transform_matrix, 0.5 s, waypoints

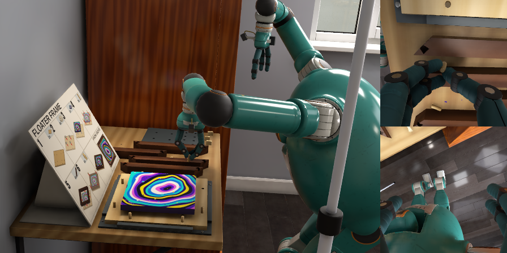R 281 -177 283, 0 0 -100, -17 -99 0, 113, tips 0 -65 145, 12 64 147, -12 65 146. L 449 161 70, 1 0 -100, 98 20 1, 0, tips 0 7 145, 12 -9 147, -12 -4 145. Base. Camera 123 1587 736, 21 -91 -36, -97 -24 5
right matrix: 0.985 -0.170 0.001 0.281 -0.170 -0.985 -0.001 -0.177 0.001 0.001 -1.000 0.283; gripper: 0.113; thumb: 0.000 -0.065 0.145; index: 0.012 0.064 0.147; middle: -0.012 0.065 0.146
left matrix: -0.199 0.980 0.008 0.449 0.980 0.199 0.000 0.161 -0.002 0.008 -1.000 0.070; gripper: 0.000; thumb: 0.000 0.007 0.145; index: 0.012 -0.009 0.147; middle: -0.012 -0.004 0.145
base: 0.000 0.000 0.000

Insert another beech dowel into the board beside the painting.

right matrix: 0.985 -0.170 0.002 0.281 -0.170 -0.985 -0.002 -0.177 0.002 0.002 -1.000 0.283; gripper: 0.112
left matrix: -0.398 0.917 0.001 0.438 0.917 0.398 0.002 0.239 0.002 0.001 -1.000 0.051; thumb: 0.000 0.000 0.142; index: 0.012 0.001 0.143; middle: -0.012 -0.004 0.144
